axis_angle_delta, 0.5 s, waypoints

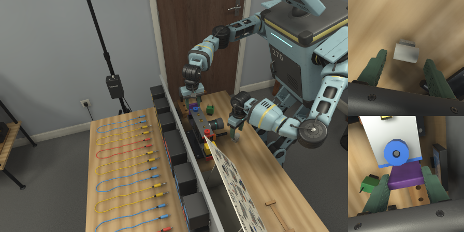R 606 9 162, 0 0 -100, 100 0 0, 49. L 429 180 65, 0 1 -100, 88 48 0, 59. Base. Camera 857 885 937, -12 -73 -68, -97 24 -9

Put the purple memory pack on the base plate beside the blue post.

right position: 0.0 0.0 -0.6; rotation: 0.60 -0.27 0.75 0.6; gripper: 3.9
left position: 0.0 0.0 0.1; rotation: -0.10 0.01 -0.99 0.6
base: 0.0 0.0 0.0
